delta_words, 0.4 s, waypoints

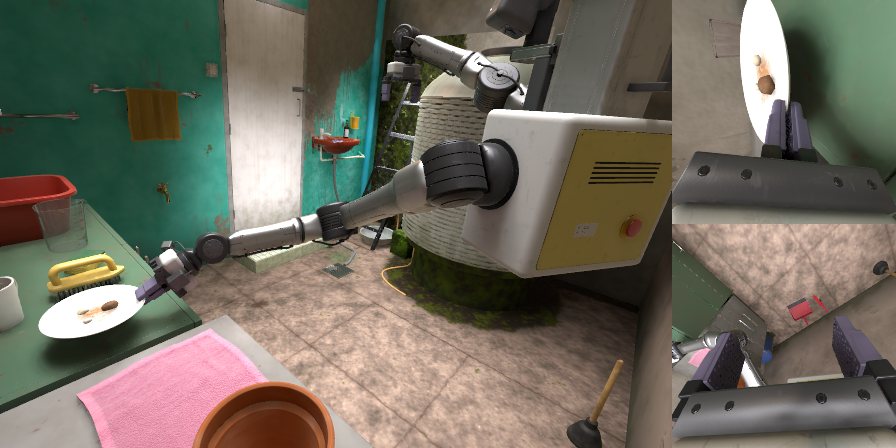R 212 -23 1159, 0 100 0, 96 0 29, 94. L -398 429 619, -71 48 -52, 38 88 28, 3. Base. Camera 497, 2 35 94, 100 -7 0

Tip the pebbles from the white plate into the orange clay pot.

R right 0 L right 1 up 5 near 1 tipnear 1 tipleft 1 close 3 B500500500
